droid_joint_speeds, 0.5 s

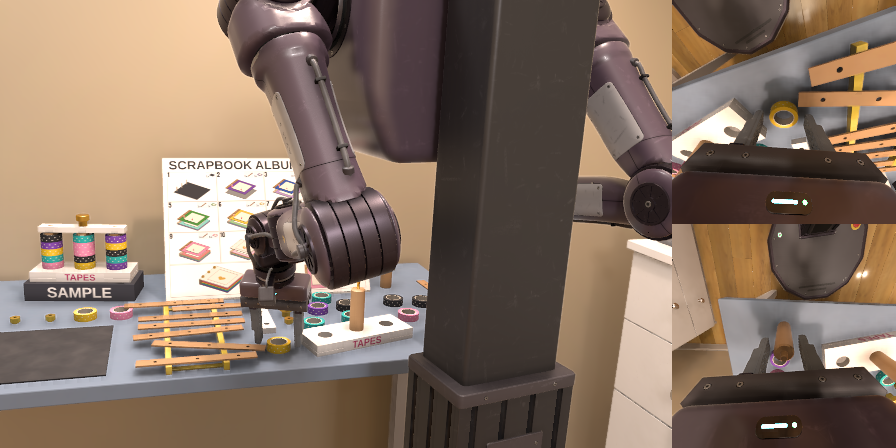R joints -46 4 -3 132 -14 -85 21, 221 -200 71, 0 0 -100, 3 100 0, 41. L joints -37 -7 -13 117 16 -67 -43, 301 121 23, 22 -14 -97, 53 85 0, 58. Torso joints 831. Base. Camera -691 471 472, 89 -40 -23, -41 -91 4

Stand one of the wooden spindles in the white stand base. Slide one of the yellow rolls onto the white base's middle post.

[0.01, 0.01, -0.01, -0.03, 0.00, 0.02, 0.01, 0.99, 0.01, 0.03, 0.00, -0.03, -0.05, 0.01, 0.08, 0.66, 0.000, 0.000, 0.000, 0.000]
